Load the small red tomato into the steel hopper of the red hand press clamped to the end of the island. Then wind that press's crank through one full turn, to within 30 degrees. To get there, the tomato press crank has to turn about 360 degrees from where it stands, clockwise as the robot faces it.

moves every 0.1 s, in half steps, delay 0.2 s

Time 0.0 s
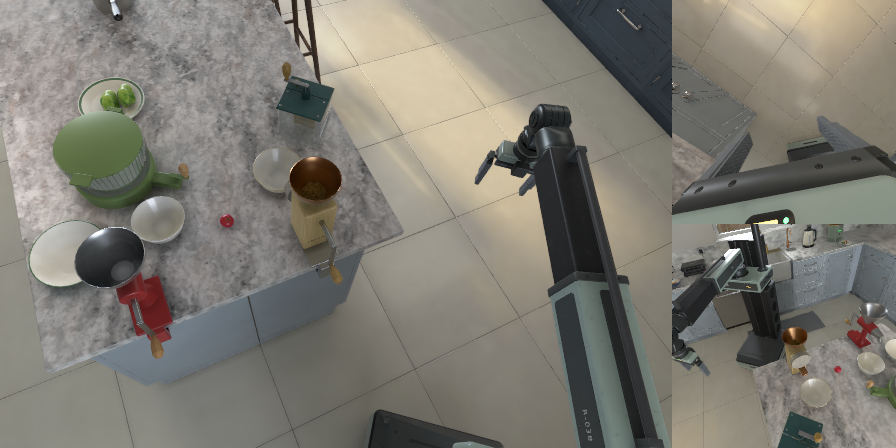C562 R632747415500600500597500475110e630680390

hold
R490500495500498500500
R477500486500496500500
R457500472500492500500
R440500458502488500500
R423500446502484500500
R412500437500482500483
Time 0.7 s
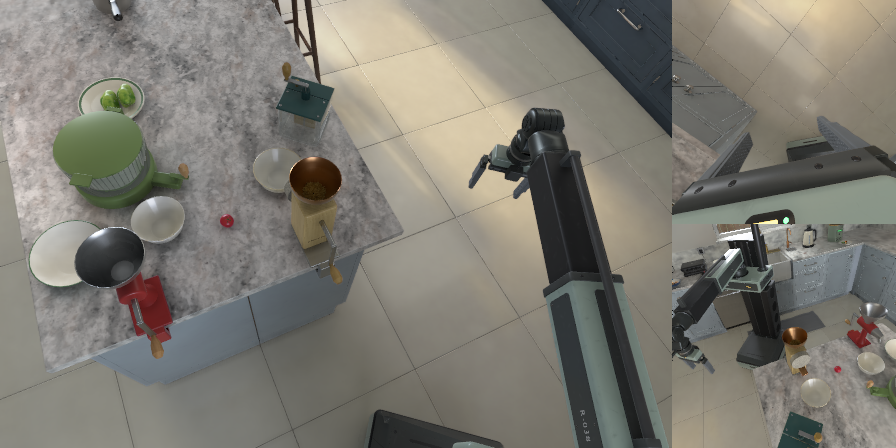C562 R626747411500600500598500479110e626680387

R404500428500480500500
R403500424500480500483
R405500422500480500500
R407500421500478500482
R409500419502478502500
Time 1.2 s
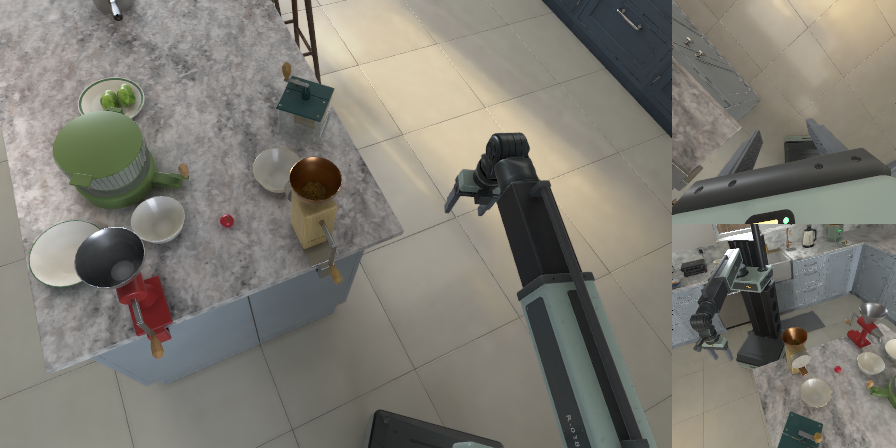C562 R602747393501600502600500496076e606680369

R412500417502480502500
R412500415500480502500
R414500413500480500500
R416500413500480502500
R416500411500480502500
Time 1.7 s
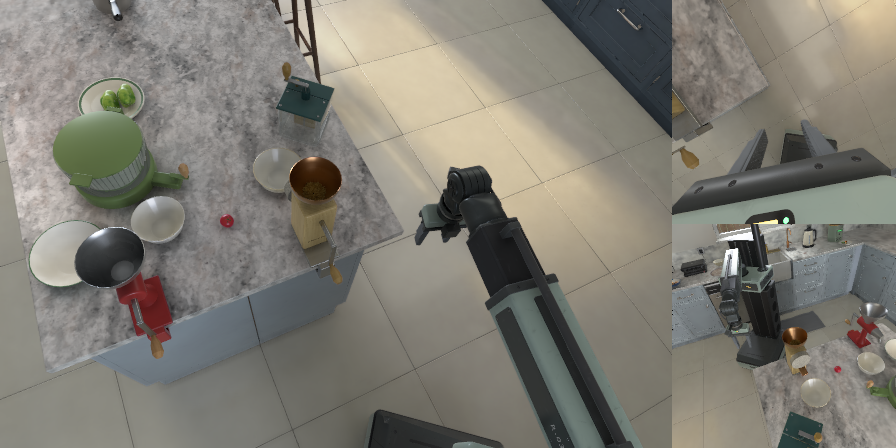C562 R578747371500600503599500515058e586680347

R418500412500480502500
R418500410502480502500
R416500410502480502500
R416500411502482502500
R414500415500484502500
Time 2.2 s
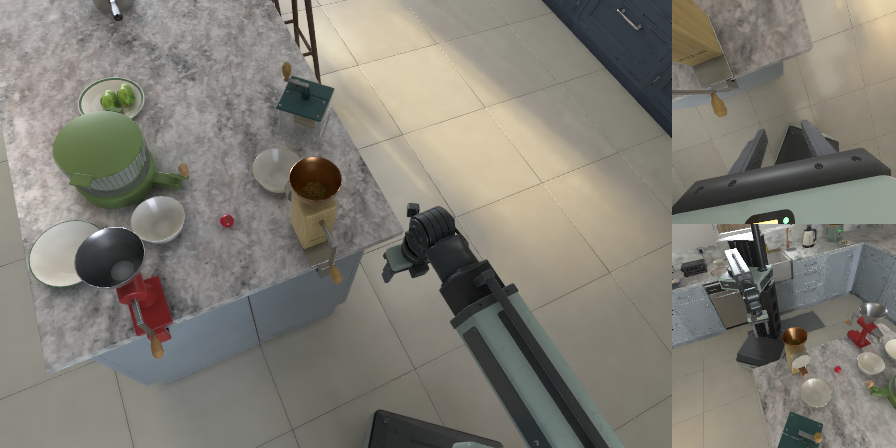C562 R556747348499600505595499533058e570680324

R411500419500484502500
R402498428504486504500
R395498440509490507500
R391494467517494512500
R387486501529496517500
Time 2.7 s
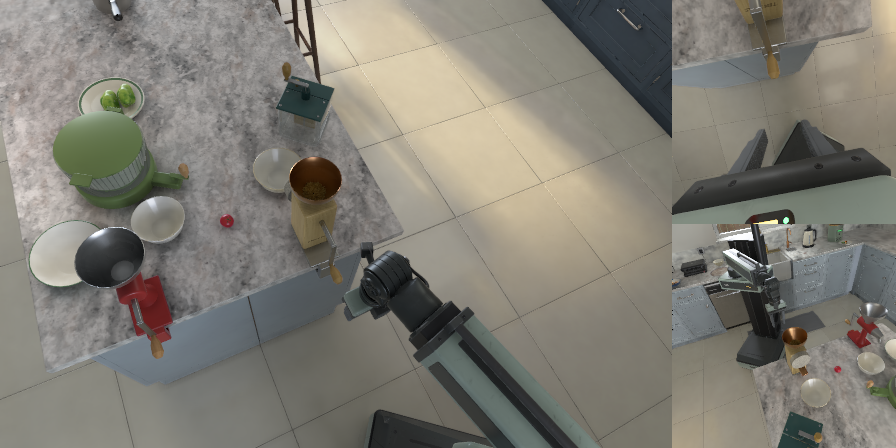C562 R532747327497600508589499546058e552680304

R391476530536498522500
R395466542540498524500
R401456549542498526500
R405446551542500526500
R411438548542500526500
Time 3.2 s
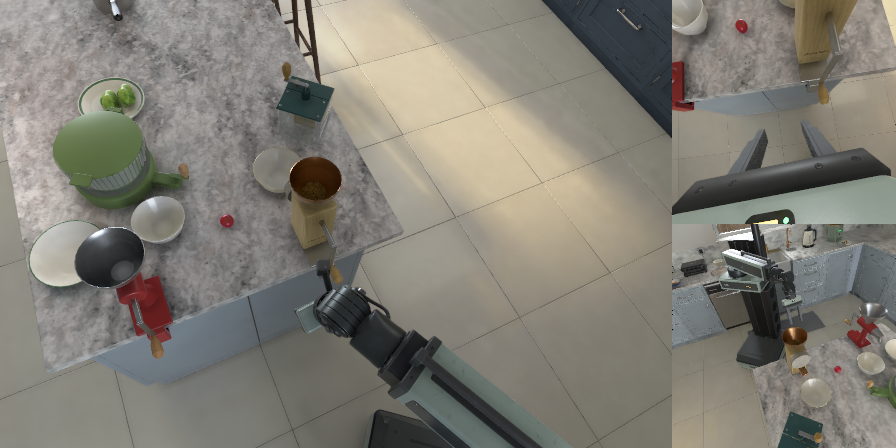C562 R504742330482592535588499548058e537680291

R417430544542500524500
R426430537540500522500
R437436528532500519500
R452450519525500514500
R469464513517500510500
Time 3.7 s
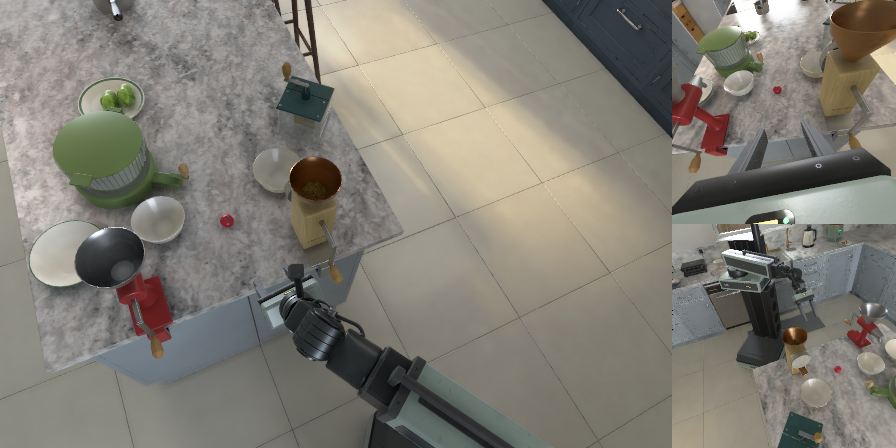C562 R483727340465569564588499548058e528680284

R481478506509500507500
hold
hold
hold
R500500502
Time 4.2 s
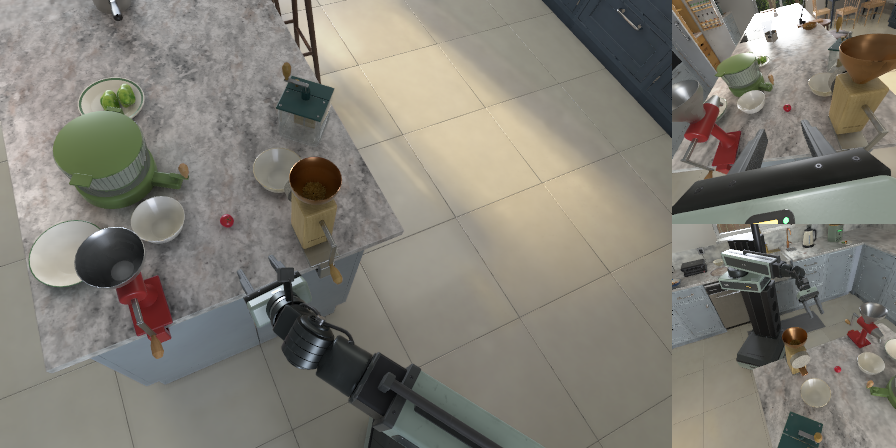C562 R477720342461560570588500548058e524680281

R500506502e500506500
R500516500e500518500
R500530500e500530500
R500540500e500540500
R500550500e498544502
R500560500e497546506
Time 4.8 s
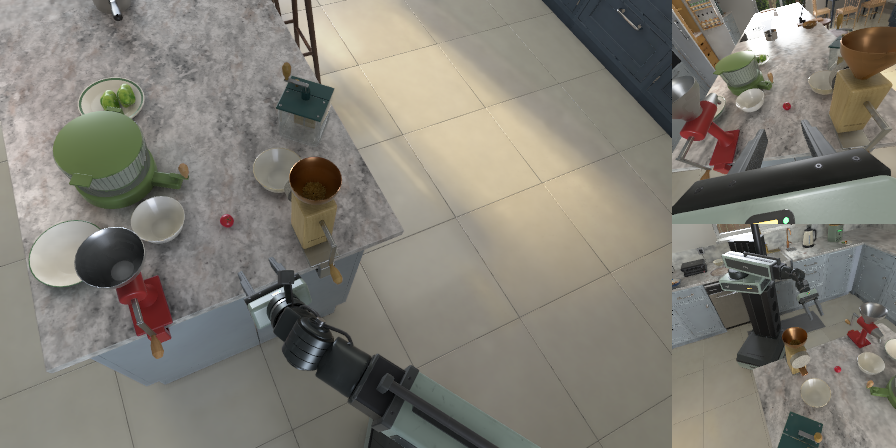C562 R477725342461560570588500548058e524684281

R500558500e497546506
R500552500e500546502
R500552500e500546500
R500550500e500546500
R500550500e500546500
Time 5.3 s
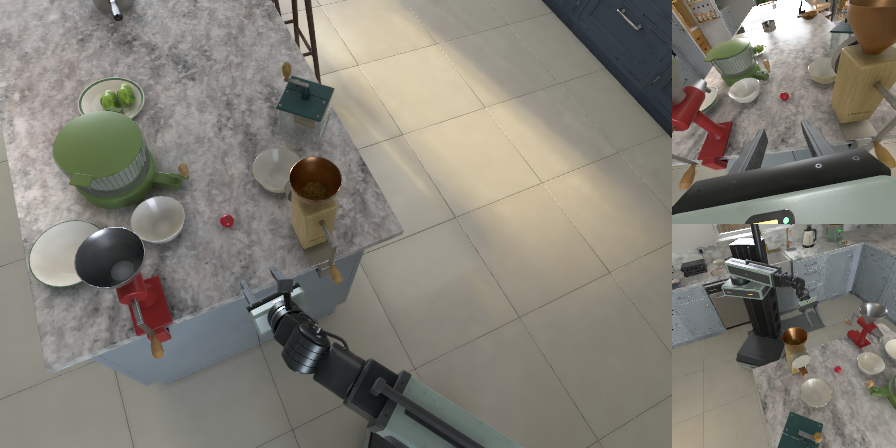C562 R477738342462561570588500548058e524696282

R500552500e500546500
R500550500e500546500
R502552500e500546500
R502552500e500546500
R500552500e498546502
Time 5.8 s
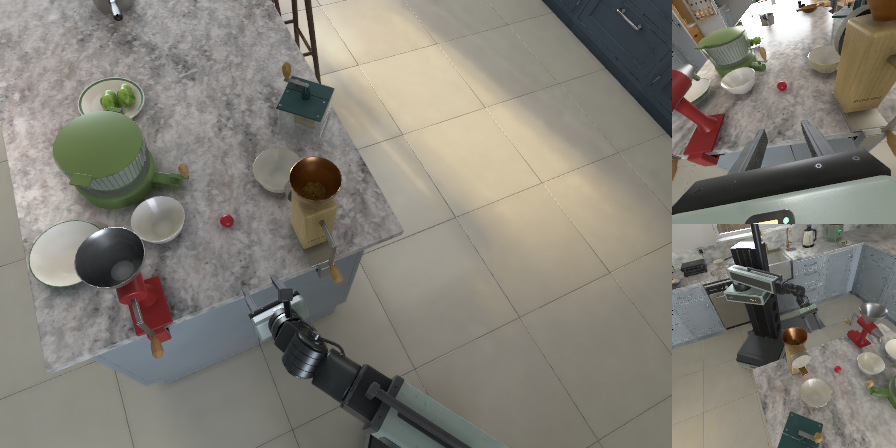C562 R477750342462561570588500548058e524708282

R500550500e498546500
R500550500e500546500
R500546500e500546498
R500538500e502546496
R500526500e502532496
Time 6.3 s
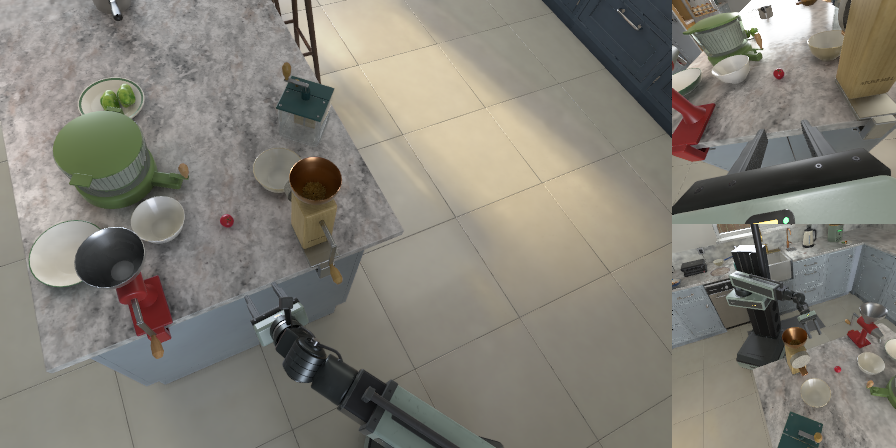C562 R477763342462561570588500548058e524721282

R500512500e500516498
R500502500
hold
hold
R495500510500500500497
R488498523502500500492
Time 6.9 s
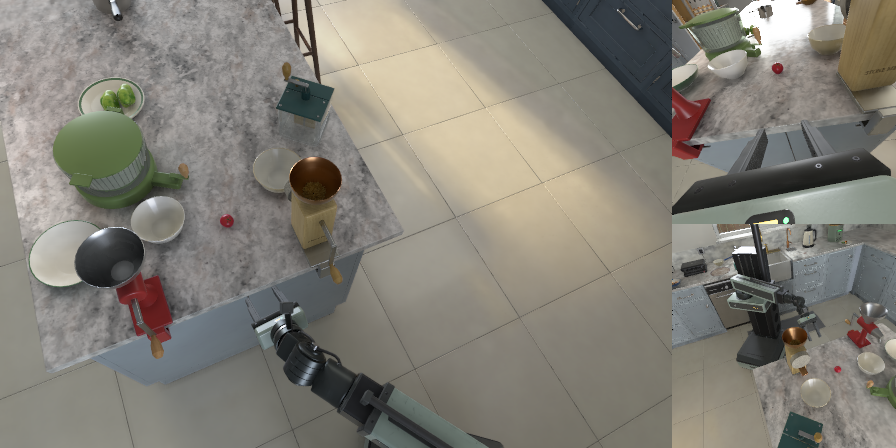C562 R477768342461560570588500548058e524728281

R478496540
R471496553
R463496567502500502500
R460496577
R458496580
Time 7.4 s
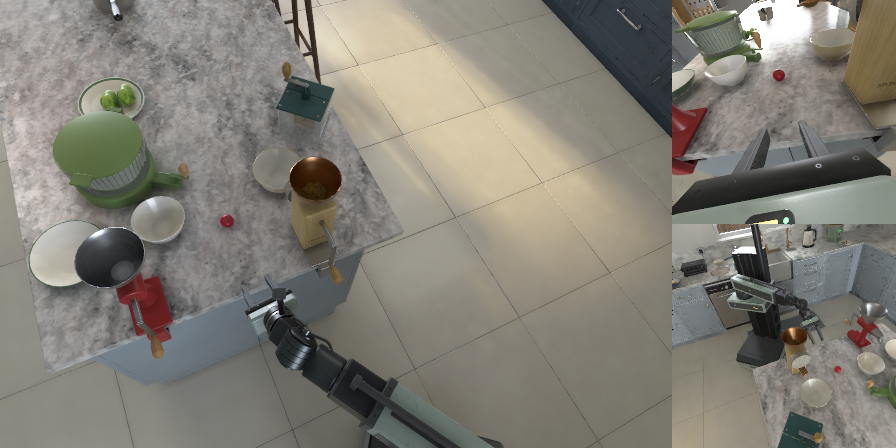C562 R472767352461559571588500548050e520728288

R460498581
R460500581
R460500579
R460502581500500498500
R460504579498500498500
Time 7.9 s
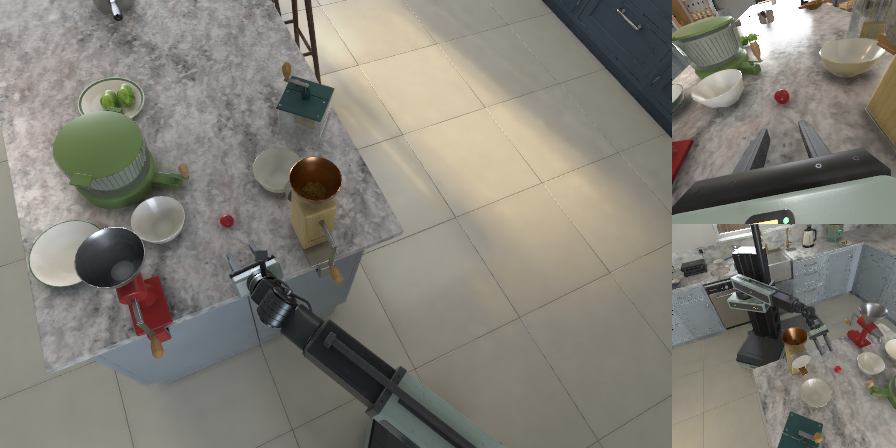C562 R461767373461559571588500548050e508728307

R465508573496500498500
R470508563496500498500
R473510552496500498500
R478510540494500497500
R487508529
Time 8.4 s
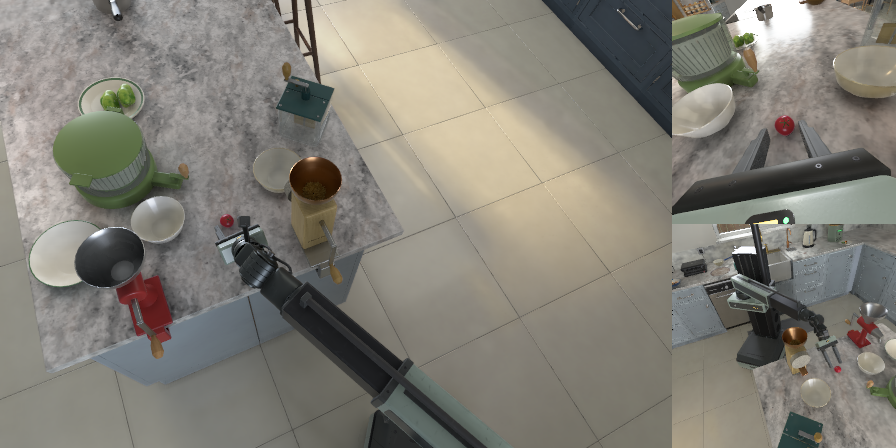C562 R452769392462561569588499548050e497728327

R492506517496500500500
R495504508
hold
hold
hold
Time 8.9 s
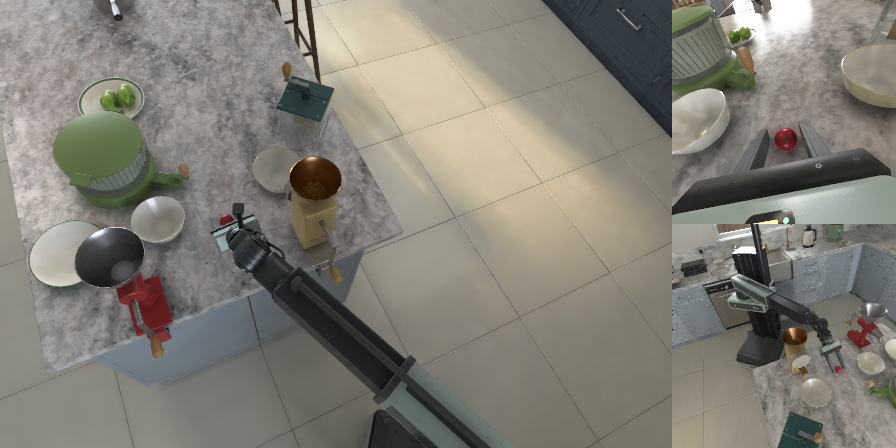C562 R449771397463564567588500548050e492728335

hold
R502506498498500498500
R502512498494500495496
hold
hold
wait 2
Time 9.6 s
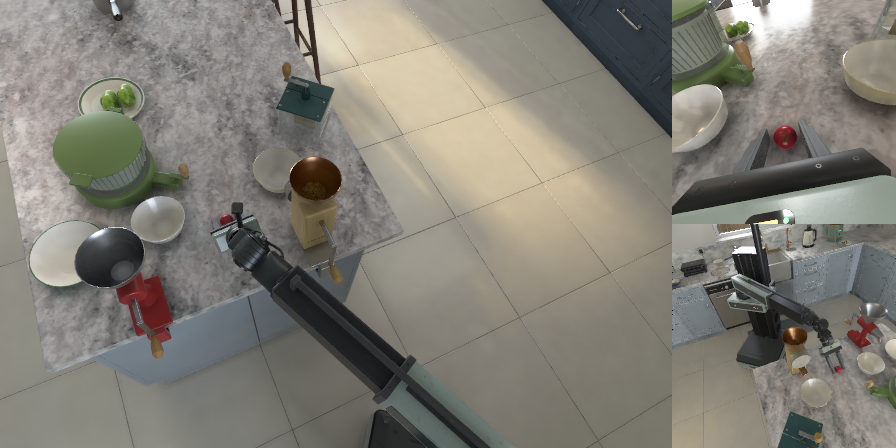C562 R449772397464567566588500548050e491728336

R500500500500500500496
hold
R500500500500500500496
hold
R500500500500500500496
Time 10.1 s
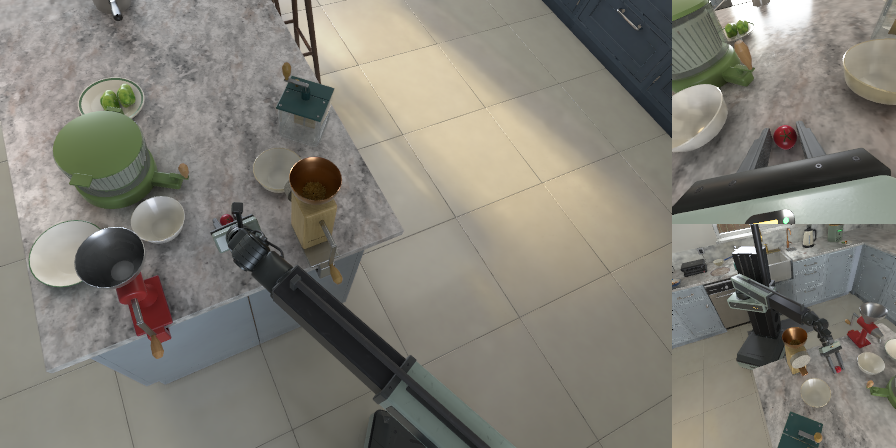C562 R449772397465567565588500548038e491728336

hold
R500500500500500500496
hold
R500500500500500500496
R500498500
R500494502504500502506
R500486502508500505500
R500474500513500507500
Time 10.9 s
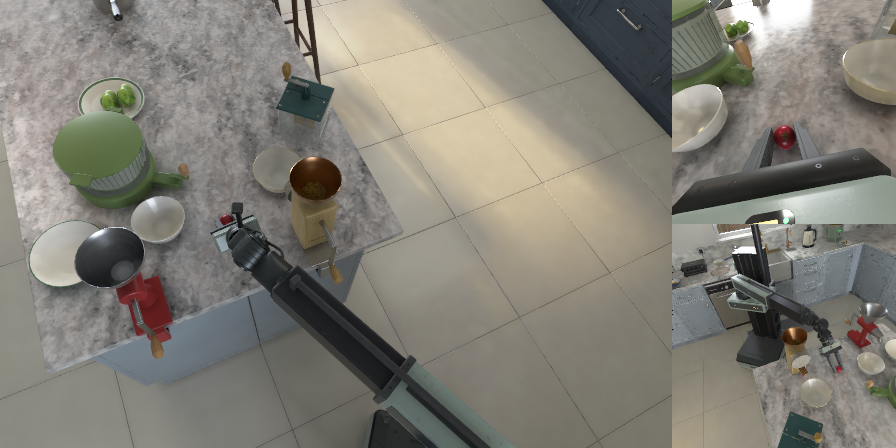C562 R449772397464567566588500548034e491728336

R500462498517498510500
R503456494521498512500
R505454494521500512500
R503464494515500510500
R503476494510500505500
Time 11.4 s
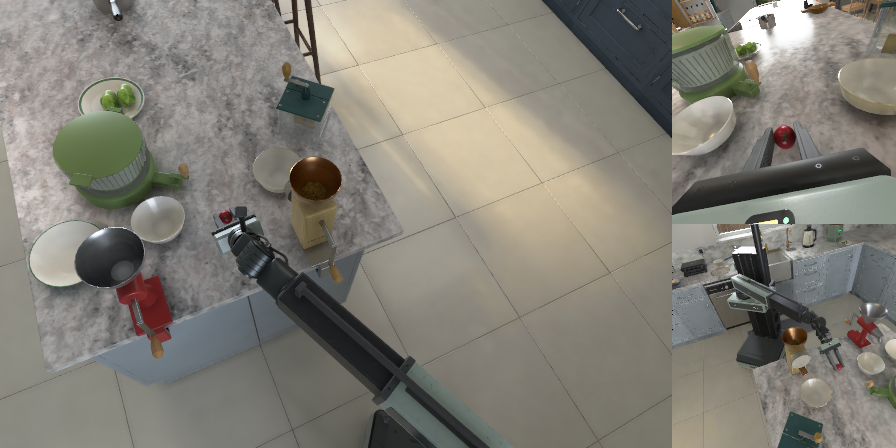C562 R449765397460556572587500549033e495728331

R502488496506500503500
hold
hold
hold
R500498502
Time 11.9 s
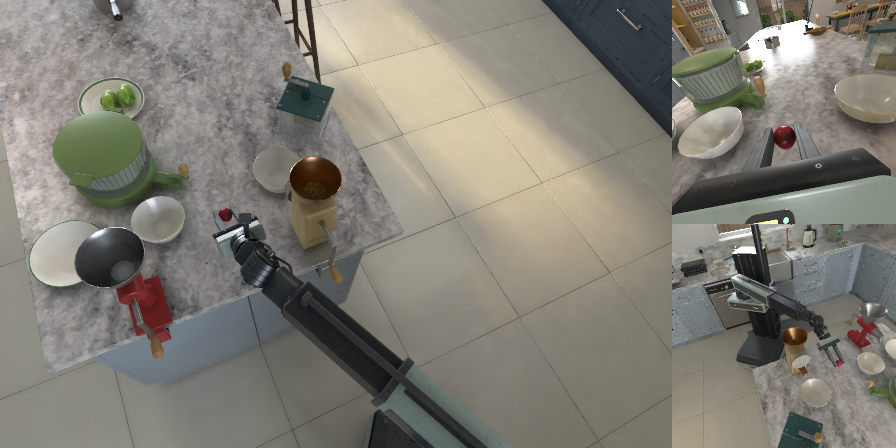C562 R450760396457548577587500549033e497728327

R500490502e498492500
R500480500e498480500
R500468498e500468500
R500460500e500460498
R500450500e500456498
R502442500e502454496
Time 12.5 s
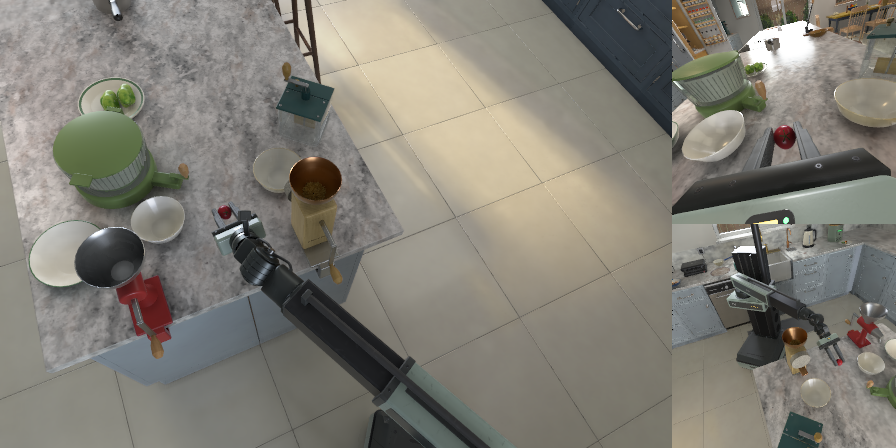C562 R450756396457548577587500549033e497724327

R502442500e502454496
R500446500e500454498
R500450500e498454498
R500448500e500454498
R500448500e500454498
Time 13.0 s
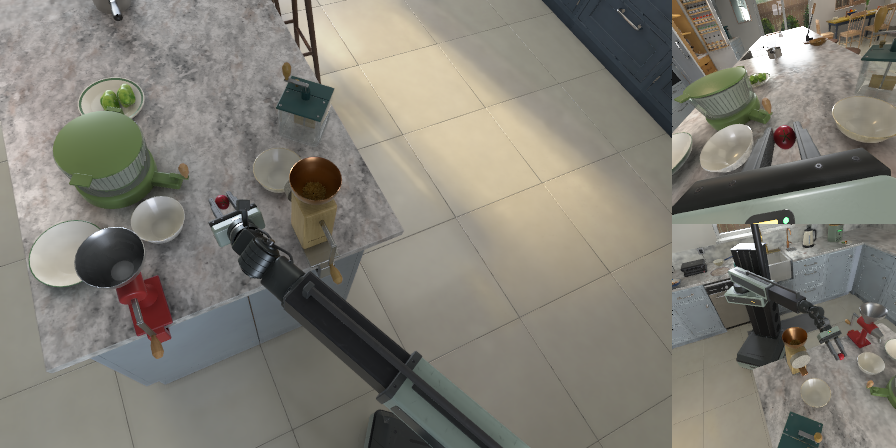C562 R450743396457546577587500549033e497712327

R500448500e500454498
R500450500e500454500
R500446500e500454498
R500448500e500454498
R500450500e500454500
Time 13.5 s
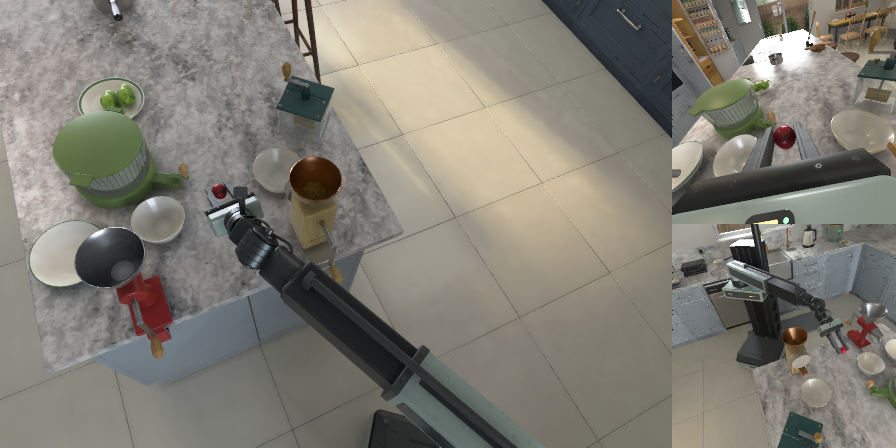C562 R450730396457547577587500549033e497699327

R500450500e500454500
R502450500e500454500
R502448500e500454498
R500450500e500454500
R500450500e498454500
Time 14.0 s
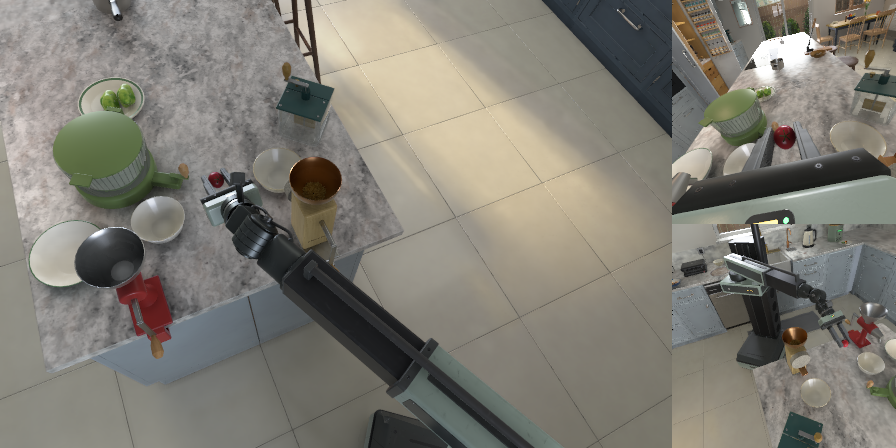C562 R450718396457547577587500549033e497687327

R500452500e498454500
R500460500e498454502
R500470500e498466502
R500482500e498480502
hold
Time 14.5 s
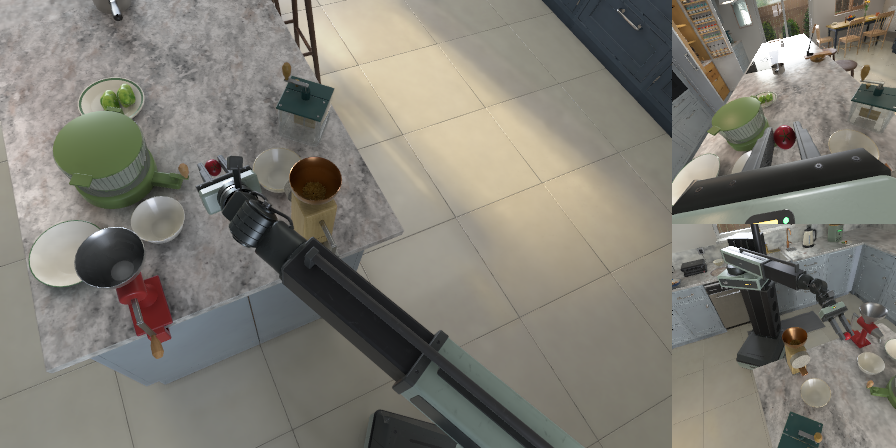C562 R450706396457547577587500549033e497674327

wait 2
R500500500
hold
R496500496
R487500487500496500500
R474498473500492500500
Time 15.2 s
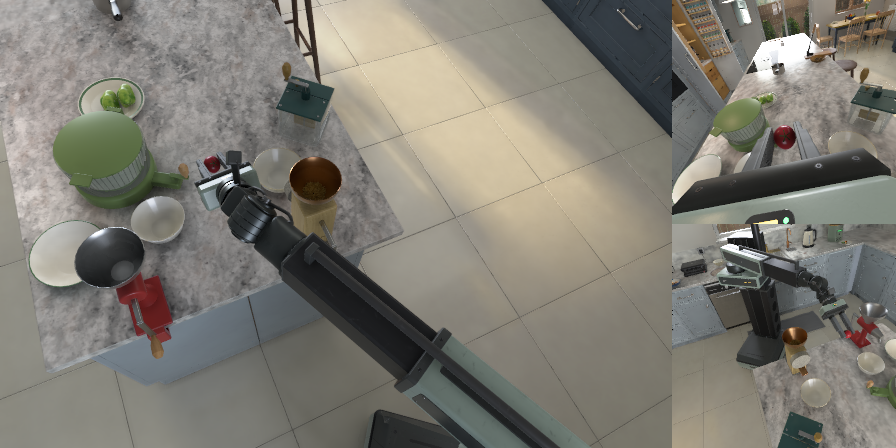C562 R450704396457548577587500549033e497672327

R462498458500488500500
R449498445500482500500
R440498436500480500500
R436498434500478500500
R435500429500478500500
